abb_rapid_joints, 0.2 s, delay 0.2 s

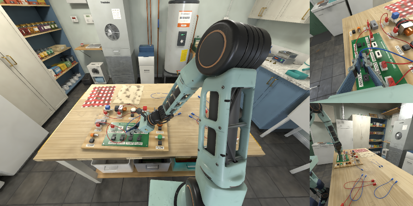R joints 0 28 21 135 85 37 28, 342 318 110, -2 75 -66, 100 2 -1, 9. Torso joints 413. Base. Camera 4 140 675, 73 5 -68, 6 -100 0
MoveAbsJ [0.0,27.8,20.6,134.7,85.2,36.8,27.6], vmax, fine, tool0;
g_MoveTo 8.7;
Set_torso [413.0];
Set_base [0.0,0.0,0.0];

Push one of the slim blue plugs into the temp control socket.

MoveAbsJ [-0.1,28.3,20.6,134.6,85.6,36.5,27.0], vmax, fine, tool0;
g_MoveTo 0.0;
Set_base [0.0,0.1,0.0];
